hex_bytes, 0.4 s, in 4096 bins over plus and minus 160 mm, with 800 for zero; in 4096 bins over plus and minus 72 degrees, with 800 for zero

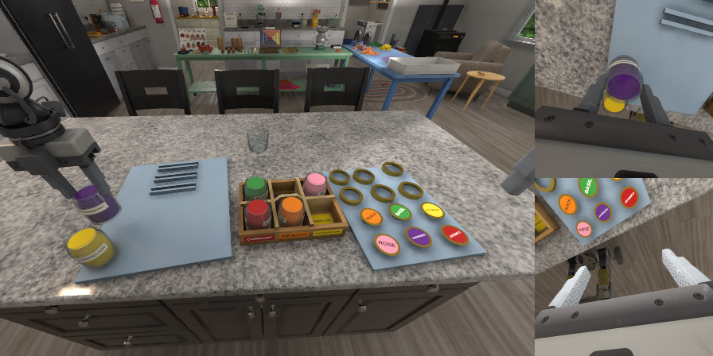R 375 178 178, 0 100 0, 99 0 -16, 110. L -360 287 286, 0 100 0, 99 0 16, 52. Base. Head 9 42. Camera 426, 0 67 75, 100 0 0

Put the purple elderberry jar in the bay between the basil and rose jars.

80080080080080080000082BAFF6B38008008009B8800800800800800
